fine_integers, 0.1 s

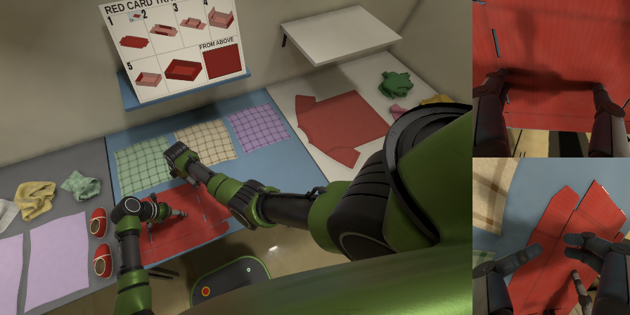R 533 -15 27, -32 -20 -93, -79 -49 37, 29, tips 0 -21 127, 12 25 130, -12 25 130. L 423 132 16, 0 1 -100, -4 -100 -1, 126, tips 0 76 145, 12 -73 147, -12 -73 147. Base. Camera 91 -27 939, 46 -21 -86, -41 -91 0
53327,-1481,2712,24448,-13592,-2616,2874,0,-2078,12736,1151,2475,13004,-1152,2536,13006,42307,13211,1615,-31355,680,-14,12610,0,7578,14542,1151,-7330,14671,-1152,-7350,14662,0,0,0

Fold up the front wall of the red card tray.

53482,-1471,2650,24440,-13564,-2642,3344,0,-2567,12895,1151,2493,13003,-1151,2530,13005,42238,13195,661,-31459,582,79,11745,0,7146,14661,1152,-6615,14871,-1151,-6428,15041,15,13,0
